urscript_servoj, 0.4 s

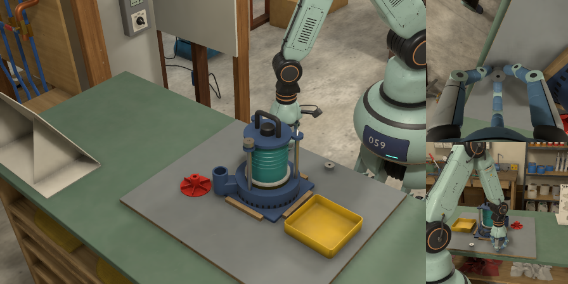R joints 34 26 129 10 20 -40, 300 -213 889, 0 0 -100, 100 -6 0, 25, tips 0 -19 146, 18 12 147, -17 12 147. Torso joints 302. Camera 1331 507 1802, -58 -57 -58, -67 74 -6
servoj([0.5974, 0.4550, 2.2480, 0.1769, 0.3559, -0.6963])
rq_move(209)
set_thumb([0.000, -0.019, 0.146])
set_index([0.018, 0.012, 0.147])
set_middle([-0.017, 0.012, 0.147])
set_torso([0.302])

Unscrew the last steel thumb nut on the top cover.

servoj([0.5972, 0.4559, 2.2483, 0.1768, 0.3547, -0.6958])
rq_move(184)
set_thumb([0.000, -0.027, 0.146])
set_index([0.024, 0.014, 0.147])
set_middle([-0.024, 0.014, 0.146])
